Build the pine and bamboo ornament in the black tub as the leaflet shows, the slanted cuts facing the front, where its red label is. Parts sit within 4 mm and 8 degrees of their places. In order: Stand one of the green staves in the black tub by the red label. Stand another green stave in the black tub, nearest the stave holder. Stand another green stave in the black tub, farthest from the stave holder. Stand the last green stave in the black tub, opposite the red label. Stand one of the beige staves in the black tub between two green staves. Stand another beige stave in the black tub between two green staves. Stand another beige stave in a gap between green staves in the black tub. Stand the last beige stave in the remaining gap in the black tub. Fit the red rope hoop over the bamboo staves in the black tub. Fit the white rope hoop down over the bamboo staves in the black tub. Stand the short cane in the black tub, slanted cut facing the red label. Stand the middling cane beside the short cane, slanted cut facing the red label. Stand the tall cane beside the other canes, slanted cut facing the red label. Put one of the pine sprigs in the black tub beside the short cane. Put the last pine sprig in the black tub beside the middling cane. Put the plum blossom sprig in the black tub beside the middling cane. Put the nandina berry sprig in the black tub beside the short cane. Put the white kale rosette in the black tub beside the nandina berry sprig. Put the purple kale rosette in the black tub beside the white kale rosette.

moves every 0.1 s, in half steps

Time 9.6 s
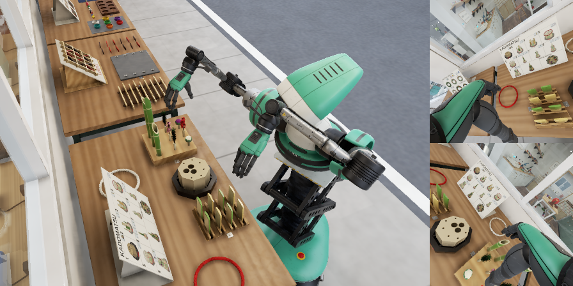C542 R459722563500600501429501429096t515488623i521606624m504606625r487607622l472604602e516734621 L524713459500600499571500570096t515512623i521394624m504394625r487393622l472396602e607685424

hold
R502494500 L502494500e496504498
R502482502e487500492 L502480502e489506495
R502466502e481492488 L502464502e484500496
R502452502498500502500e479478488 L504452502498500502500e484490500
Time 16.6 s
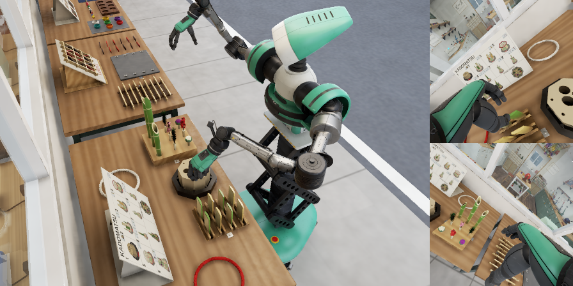C542 R459691638500600501409501458096t515488623i521606624m504606625r487607622l472604602e524709669 L481753477500600499591500542026t515474624i524433626m506433625r490460566l479461559e573700438

L496592449
L497586457e516524498
L497576472
L498558486
L498542496
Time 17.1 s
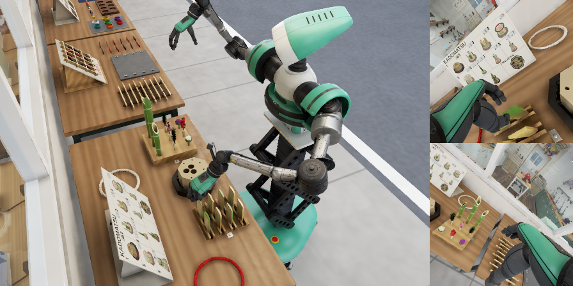C542 R459691637500600501409501458096t515488623i521606624m504606625r487607622l472604602e524709669 L481772469500600499591501541026t515473624i524433626m506433625r490460566l479461559e576707437

L500522500
hold
L500500500
hold
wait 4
L502514500
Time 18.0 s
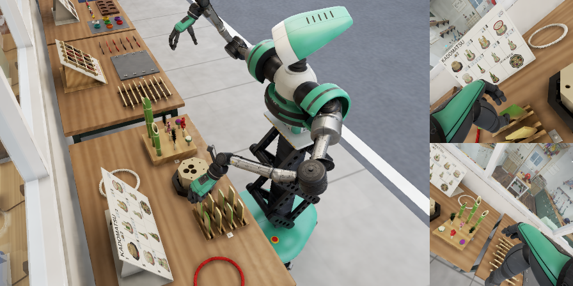C542 R459691638500600501409501458096t515488623i521606624m504606625r487607622l472604602e524709669 L481774469499600499591501541026t515473624i524433626m506433625r490460566l479461559e576708438

L502530500
L502536500
L502528500502500500500
L502514500
hold
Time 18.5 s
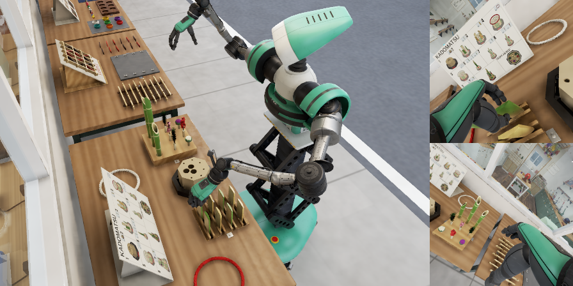C542 R459691638500600501409501458096t515488623i521606624m504606625r487607622l472604602e524709669 L481781469499600500591501541026t515473624i524433626m506433625r490460566l479461559e576711439

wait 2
Lt500496500i500506500m500505500
hold
L500500500t500496500i500506500m500505500
Lt500497500i500506500m500505500
Lt500497500i500506500m500505500
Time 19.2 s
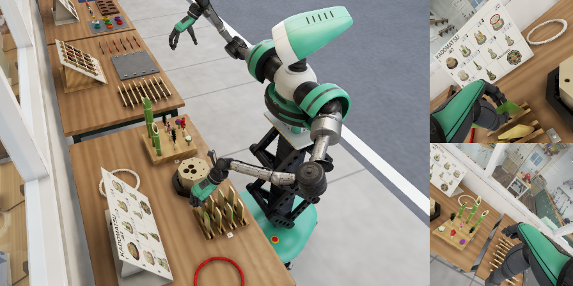C542 R459691638500600501409501458096t515488623i521606624m504606625r487607622l472604602e524709669 L481781469499600500591501541014t515469624i524440626m506439625r490460566l479461559e576711439

Lt500497501i500506500m500505500
Lt500496501i500507500m500505500
Lt500495500m500505500
Lt500499499i500502499m500506500
Lt500492498i499505498m500502499r500500499
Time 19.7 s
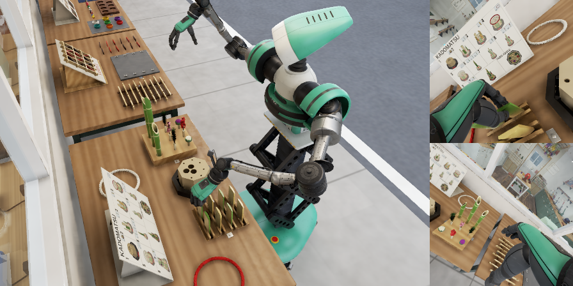C542 R459691638500600501409501458096t515488623i521606624m504606625r487607622l472604602e524709669 L481781469499600500591501541006t515467625i524447626m506446626r490460566l479461559e576711439

Lt501485495i498507497m500504497r500500497l500500498
Lt502478493i497510497m500506496l501500497
Li497510496m499508495r500500497
Lr500500497l501499497
Lr500500497
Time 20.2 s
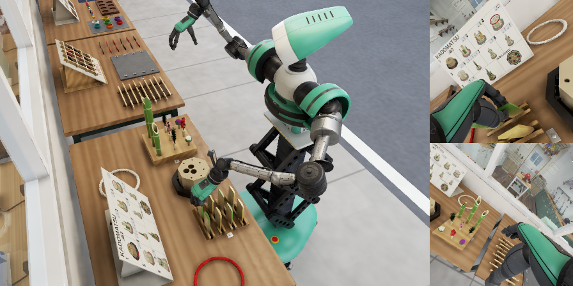C542 R459691638500600501409501458096t515488623i521606624m504606625r487607622l472604602e524709669 L481781469499600500591501541004t515465625i524447626m506445625r490460562l479461556e576711439

Lr500500497l500500498
Lr500500497l500500498
L500490500
L500472500r500499498l500499498
L500450500e503474492
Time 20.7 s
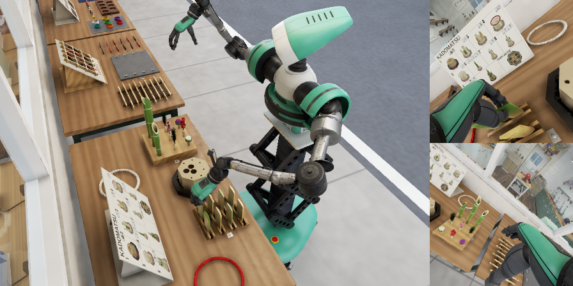C542 R459691637500600501409501458096t515488623i521606624m504606625r487607622l472604602e524709669 L481779469499600500591501541004t515465625i524447626m506445625r490460558l479460553e577710438

L500430500
L500414500r500499499l500499499
L502404500
L500406500
L500418500r499499499
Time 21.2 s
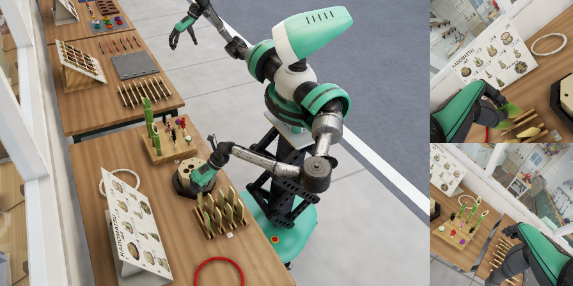C542 R459691638500600501409501458096t515488623i521606624m504606625r487607622l472604602e524709669 L481758469499600500591501542004t515465625i524447626m506445625r490459557l478458551e578702436

L500438500e500472496
L500458500
L500478500
L500492500
hold
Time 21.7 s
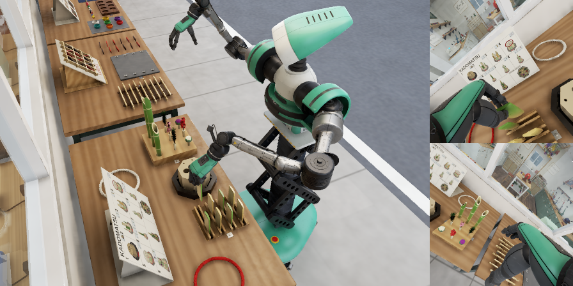C542 R459691638500600501409501458096t515488623i521606624m504606625r487607622l472604602e524709669 L481748469499600500591501542004t515465625i524447626m506445625r490458556l478458551e578698436

hold
hold
L504500519
L507502541
L510502568
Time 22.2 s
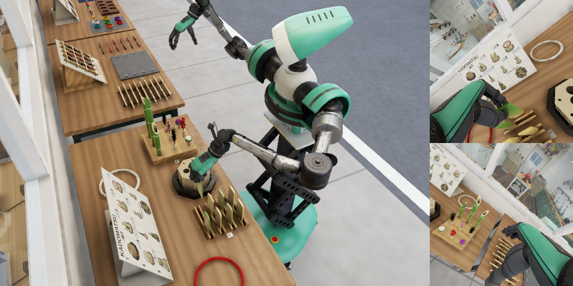C542 R459690637500600501409501458096t515488623i521606624m504606625r487607622l472604602e524709669 L482748473499600500591501542004t515465625i524447626m506445625r490458556l478458551e577699436

L512504586502498498500
L513504598502496498500
L514504604e442506530
L516504606502498500500e440504533
L516504606502498500500e437508541
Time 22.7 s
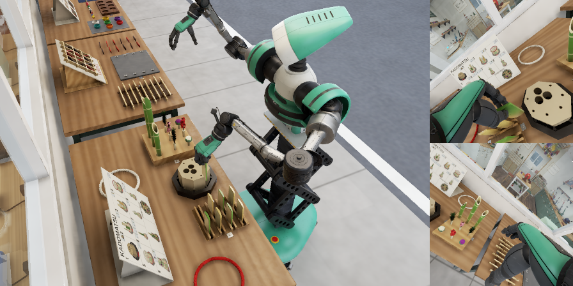C542 R459691638500600501409501458096t515488623i521606624m504606625r487607622l472604602e524709669 L485750500499600502590500544004t515465625i524447626m506445625r490458556l478458551e564700442

L516504605502496498500e436510545
L515504602e436508553
L513506594502498498500e444510552
L513504580e454510547
L510502555502498500500e468506535
